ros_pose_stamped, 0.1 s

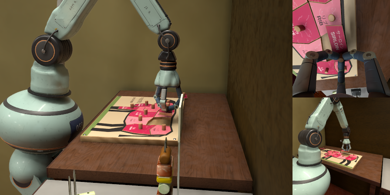R 419 -57 64, -1 -6 -100, 76 -65 3, 8, tips 0 -13 132, 10 6 132, -10 6 132. Base. Camera 524 -1312 424, -14 96 -24, 99 14 0
pose: {position: {x: 0.4189, y: -0.0570, z: 0.0643}, orientation: {x: 0.908, y: 0.417, z: -0.017, w: 0.024}}
gripper: {position: 0.0083}
thumb: {thumb_x: 0.0000, thumb_y: -0.0131, thumb_z: 0.1319}
index: {index_x: 0.0102, index_y: 0.0061, index_z: 0.1322}
middle: {middle_x: -0.0098, middle_y: 0.0058, middle_z: 0.1323}
base: {forward: 0.0000, left: 0.0000, turn_left: 0.000}

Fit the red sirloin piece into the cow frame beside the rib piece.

pose: {position: {x: 0.4112, y: -0.0744, z: 0.0543}, orientation: {x: 0.910, y: 0.413, z: -0.019, w: 0.028}}
gripper: {position: 0.0000}
thumb: {thumb_x: 0.0000, thumb_y: -0.0011, thumb_z: 0.1239}
index: {index_x: -0.0058, index_y: -0.0039, index_z: 0.1182}
middle: {middle_x: 0.0072, middle_y: -0.0052, middle_z: 0.1173}
